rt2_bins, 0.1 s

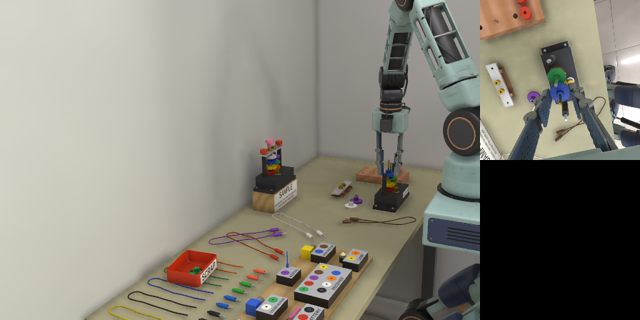R 313 -324 780, 0 0 -100, -100 1 0, 35. Base. Camera -141 1310 1358, 49 -82 -31, -86 -50 -5

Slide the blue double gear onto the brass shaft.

0 128 128 125 128 128 128 206 128 128 128
